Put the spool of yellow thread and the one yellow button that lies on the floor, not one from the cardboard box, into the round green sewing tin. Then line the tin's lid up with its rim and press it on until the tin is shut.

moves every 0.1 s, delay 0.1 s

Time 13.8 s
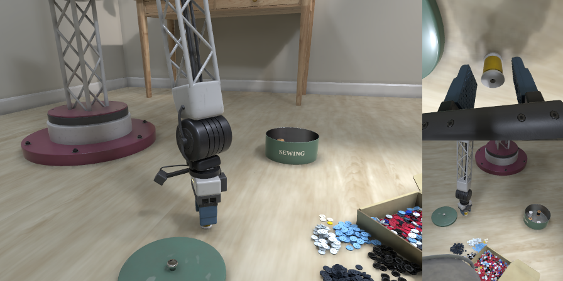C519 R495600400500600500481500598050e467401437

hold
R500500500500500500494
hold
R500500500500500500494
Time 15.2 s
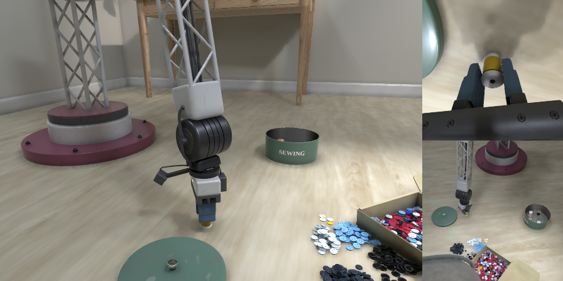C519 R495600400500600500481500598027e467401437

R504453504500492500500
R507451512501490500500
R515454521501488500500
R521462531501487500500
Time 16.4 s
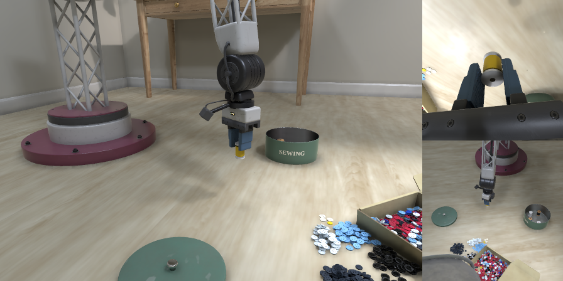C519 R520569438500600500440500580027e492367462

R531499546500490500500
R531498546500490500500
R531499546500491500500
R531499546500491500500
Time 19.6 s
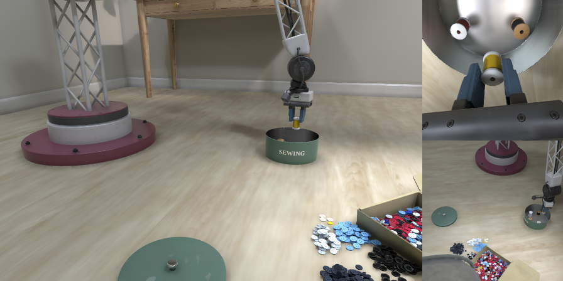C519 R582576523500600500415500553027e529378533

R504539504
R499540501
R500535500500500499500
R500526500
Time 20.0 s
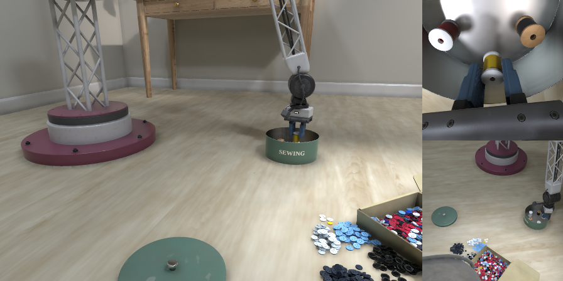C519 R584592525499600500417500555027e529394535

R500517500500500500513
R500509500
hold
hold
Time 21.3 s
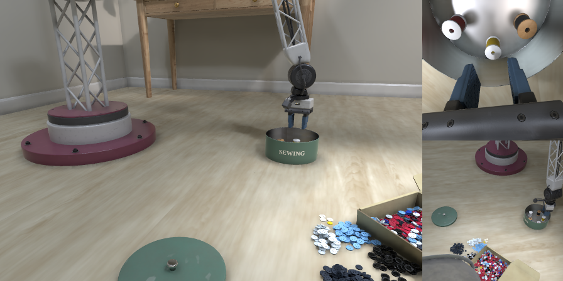C519 R584579524499600498414501552040e529386535

R495477464494489503500
R493493452494490503500
R491502447495490503494
R492502447495491502500
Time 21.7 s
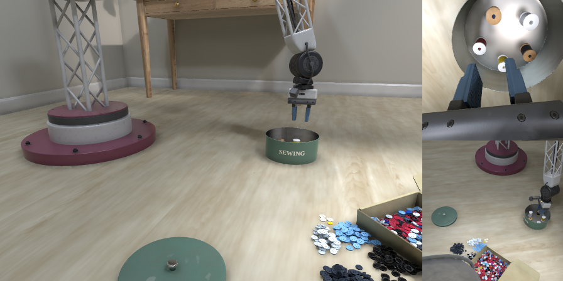C519 R581571507496599489407500538028e527376528

R492503447494491502494
R493503447494491502500
R492503447494490501496
R492503447494490501500
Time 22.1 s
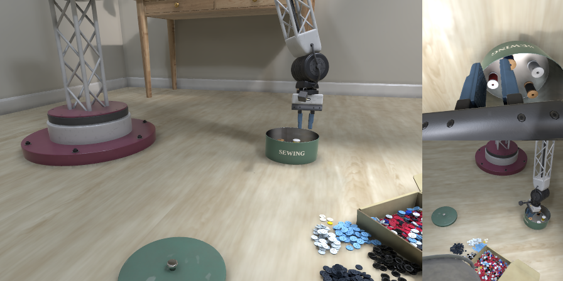C519 R578572481495598480403500522018e522380512

R493502447494491501500
R493502448494491501500
R493503447494491501500
R492503447494491500500
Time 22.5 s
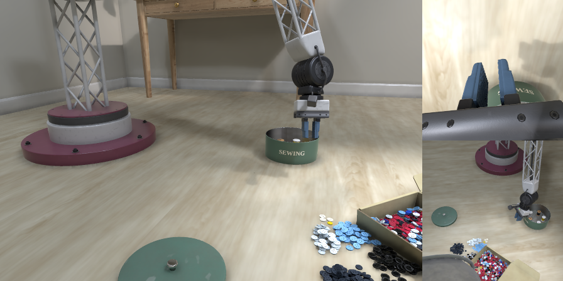C519 R575574458497596471400500509018e516384499

R493502448494491500500
R494502448494490500500
R493502447495490500500
R493503448495491499500
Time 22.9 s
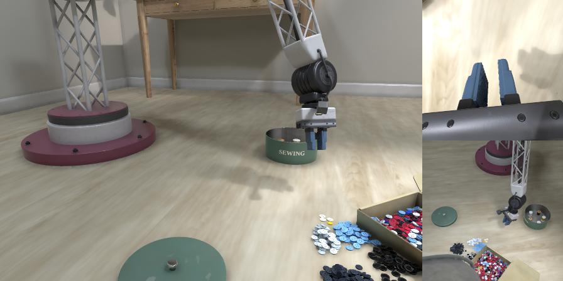C519 R572574435502593463400500494018e509388488

R493508449494491499500
R493515451493490499500
R495523455493490499500
R496530461494490499500
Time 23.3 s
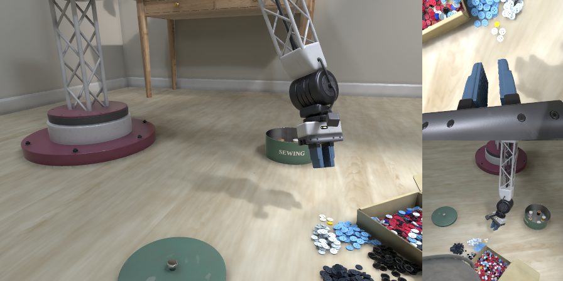C519 R570579416508590457402500482018e503395480

R496530473496492499500
R498523483497495498500
R500513492498497499500
hold
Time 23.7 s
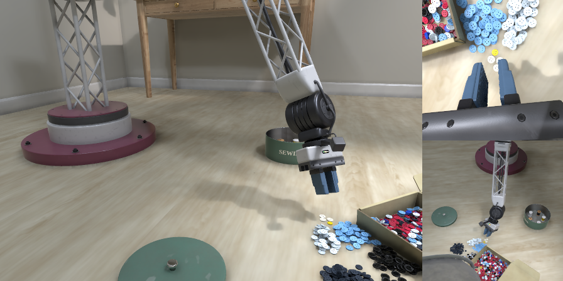C519 R568590405514587453404500472018e496411476

hold
hold
R500500500
hold
R502505495499499499500
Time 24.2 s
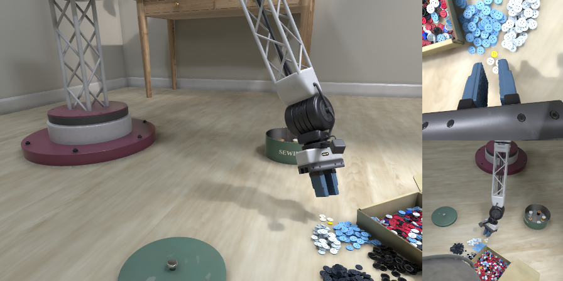C519 R568590405514587453404500471018e495413476

R505515485498497499500
R505524480498496499500
R505525482497495499500
R503522488
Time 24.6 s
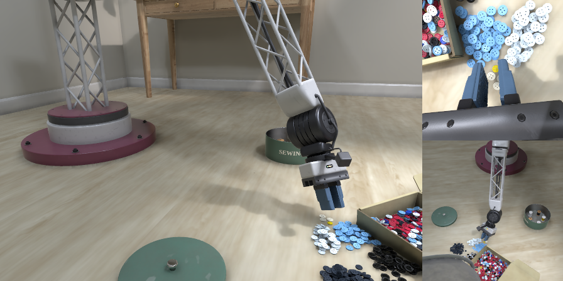C519 R570599398518585451406500466018e492426474

R502517494
R501511498
R500506500
hold
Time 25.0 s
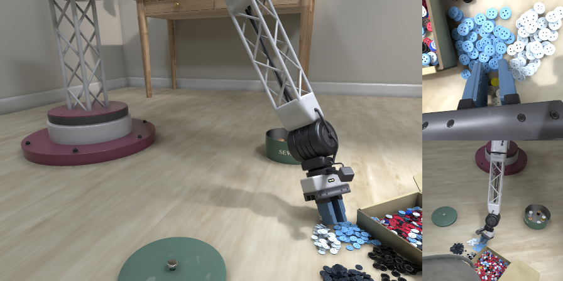C519 R571604396518585450406500465018e491432474

hold
R500500501500499500494
hold
R500500500500500500500
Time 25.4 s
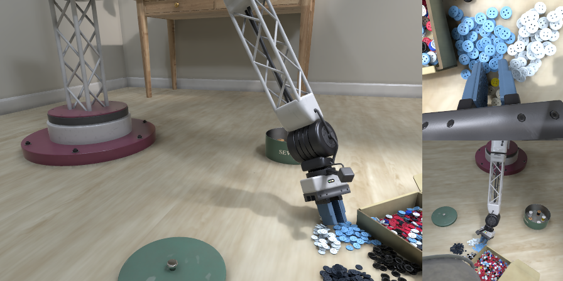C519 R571604396519585450407500464018e491432474

hold
R499500500500500500496
hold
R500500500500500500496
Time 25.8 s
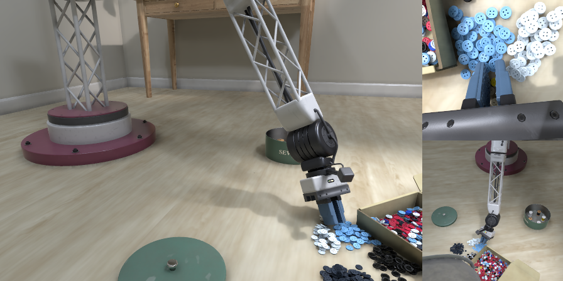C519 R571604396519585450407500464012e491432474

hold
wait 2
R500485500
R500469500
R502455499501500500500e513445490
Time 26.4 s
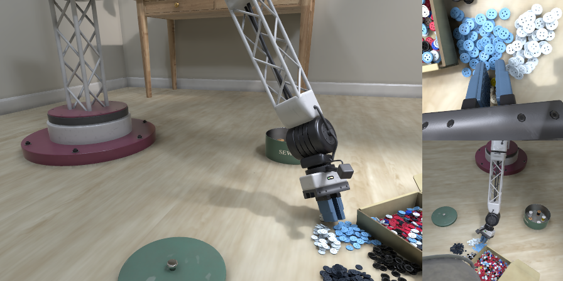C519 R571600396519585450407500464012e491430474

R500451502e517436487
R500449508501500501500e518435492
R500454518e515441500
R501468532502500501500e512456512
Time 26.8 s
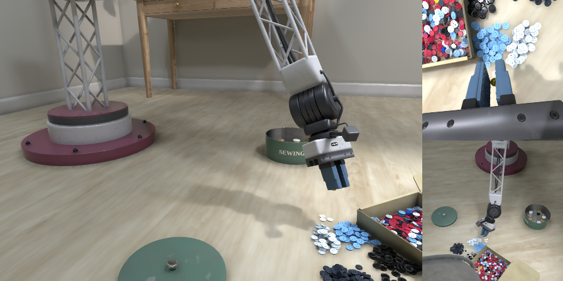C519 R571579399519585451407500464012e497405471

R502482545e511470522
R502493552501501501500e512482528
R503499553501500501500
R503501554
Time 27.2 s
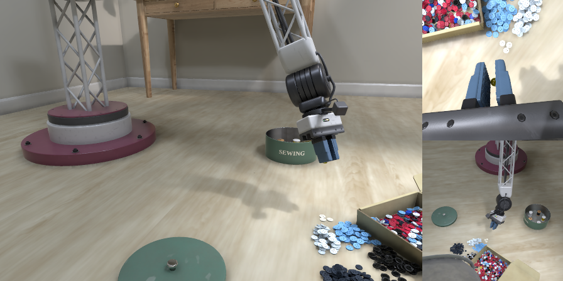C519 R571572418518586453406500465012e501391479

R503501554502500500500
R502501553
R502501553
R502501554501500501500
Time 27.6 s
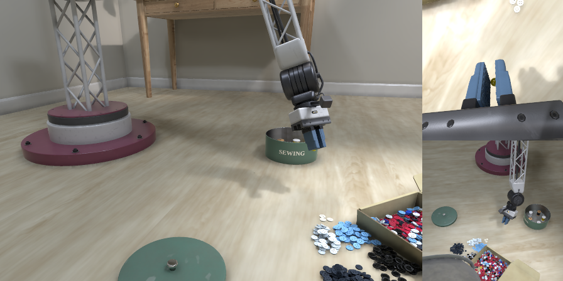C519 R572573441518587454407500464012e505387492

R502501554
R503502553501500501500
R502502553502500501500
R503500553
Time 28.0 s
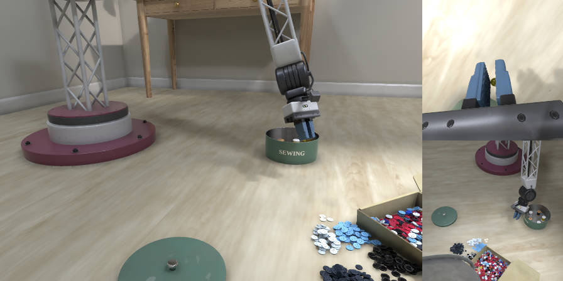C519 R573573465517588455407500465012e510385507

R502501554
R502502553501500500500
R503501553
R502501553502500501500
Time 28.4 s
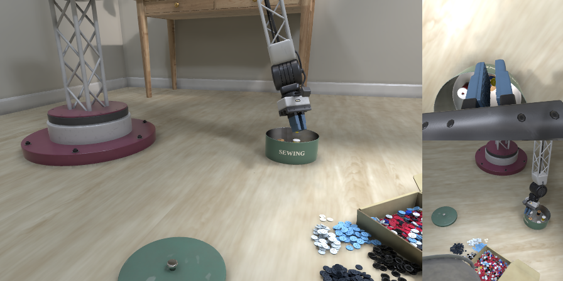C519 R574574491517589457407500464012e514382526

R502502552
R502501543
R501501532501500500500
R501501517
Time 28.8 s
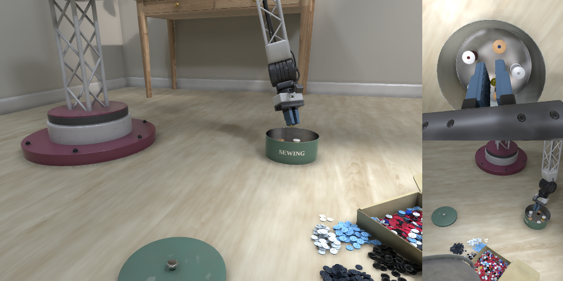C519 R575574510516589458406500465012e517381539

hold
R500500501
hold
R500501500
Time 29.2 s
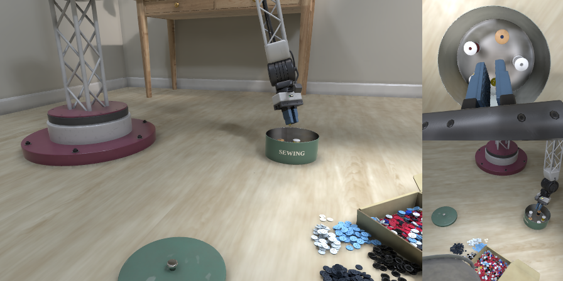C519 R575574511516590459406500465012e518381540

R500513499
R500527499
R498539499
R499543499
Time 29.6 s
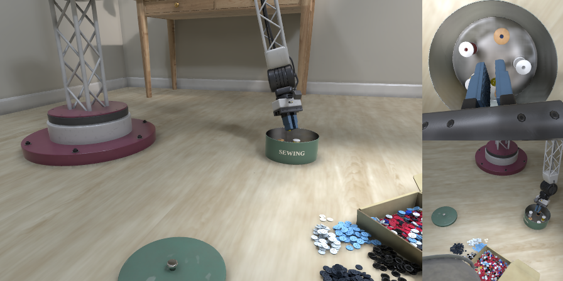C519 R575582511515590459406500465012e518387540

R500543499
R500538499
R499529500
R500519500500500500510
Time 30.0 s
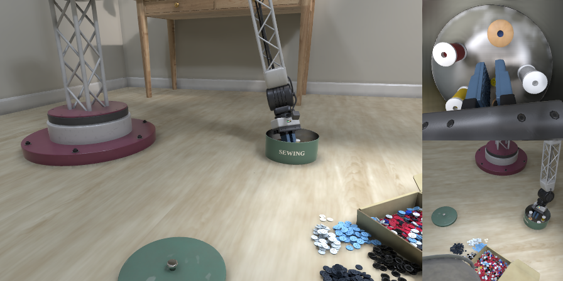C519 R574600511515590459406500465012e517405540

R501509500
hold
R500500500
hold
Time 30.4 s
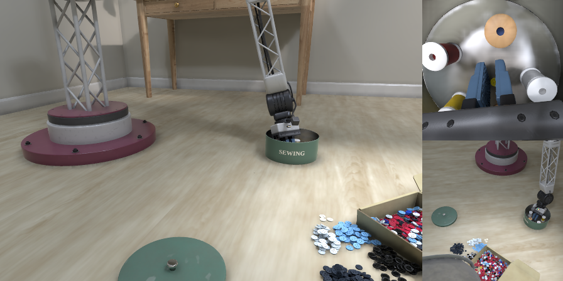C519 R574603511515590458406500465018e517410540

hold
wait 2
R500485500
R500468500
R501455500
